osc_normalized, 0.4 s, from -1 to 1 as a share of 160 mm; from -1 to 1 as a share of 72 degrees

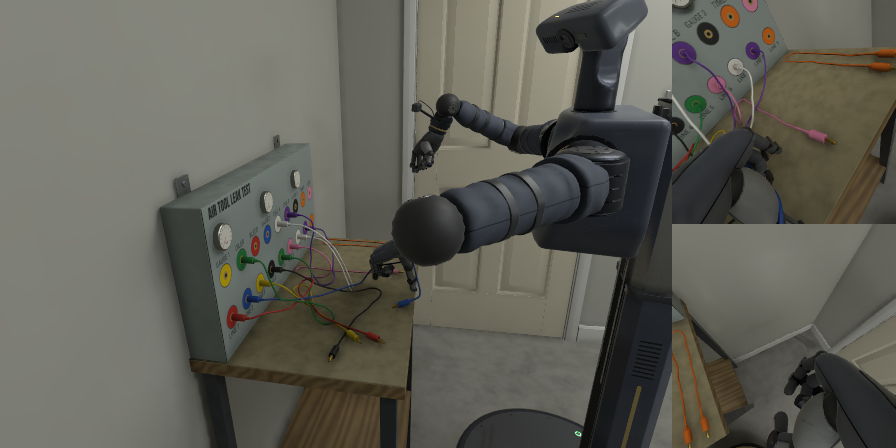R 467 -302 1050, -8 52 -85, 70 -58 -42, 11, tips 17 28 106, 17 66 108, 6 43 74, -10 40 66, -22 39 60. L 428 130 882, -6 -12 -99, -96 26 3, 64, tips 16 7 124, 15 -101 125, 6 -43 74, -10 -40 65, -21 -39 60. Base. Camera 170 988 1369, 40 -85 -35, -91 -41 -5

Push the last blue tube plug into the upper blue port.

[0.000, 0.000, 0.000, 0.000, 0.000, 0.000, 0.77, 0.000, 0.000, 0.000, 0.000, 0.000, 0.000, 0.000, 0.000, 0.000, 0.000, 0.000, 0.000, 0.000, 0.000, 0.000, 0.009, 0.032, 0.013, 0.016, -0.008, 0.061, -0.34, -0.005, 0.001, 0.008, 0.000, 0.000, 0.000, 0.000, -0.007, 0.001, 0.000, 0.000, 0.000, 0.000, 0.000, 0.000, 0.000, 0.000, 0.000]
